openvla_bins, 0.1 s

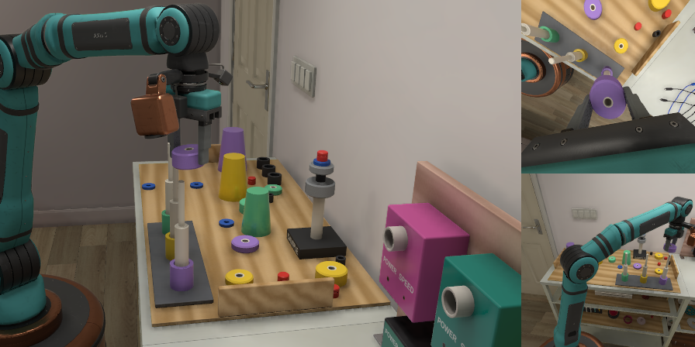R -131 -36 1072, -3 94 33, 86 20 -47, 54. Base. Camera 1436, 4 -94 -33

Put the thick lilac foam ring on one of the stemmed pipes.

127 132 129 128 128 128 123 128 128 128
